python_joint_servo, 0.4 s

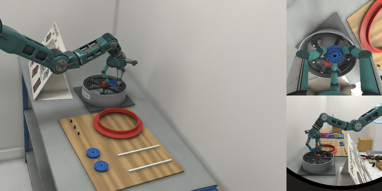R joints -15 50 60 11 -71 165, 664 177 116, 0 0 -100, -86 -51 -1, 49, tips 0 -31 152, 29 17 152, -29 17 152. Torso joints 673. Base. Camera 75 -1301 945, 40 78 -49, 91 -39 13
arm.servo_j([-0.262, 0.865, 1.047, 0.183, -1.231, 2.873])
arm.gripper.move(0.049)
arm.move_thumb(0.000, -0.031, 0.152)
arm.move_index(0.029, 0.017, 0.152)
arm.move_middle(-0.029, 0.017, 0.152)
torso.move(0.673)
base.move(0.000, 0.000, 0.000)

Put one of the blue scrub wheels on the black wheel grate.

arm.servo_j([-0.260, 0.868, 1.041, 0.185, -1.228, 2.870])
arm.gripper.move(0.034)
arm.move_thumb(0.000, -0.016, 0.146)
arm.move_index(0.009, 0.006, 0.143)
arm.move_middle(-0.010, 0.005, 0.143)
